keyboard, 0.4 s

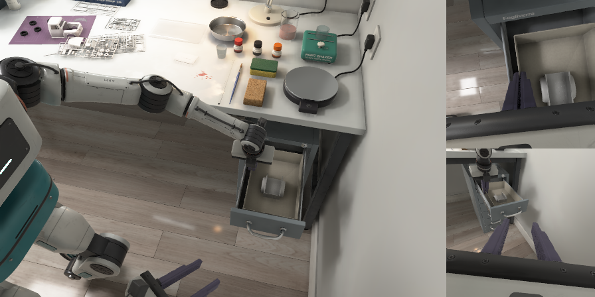R -31 763 269, 65 46 60, 68 -1 -74, 50. L 116 950 718, 8 95 32, 98 0 -22, 2. Camera 1519, 1 76 64, 100 -1 0

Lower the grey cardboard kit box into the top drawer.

L> z11
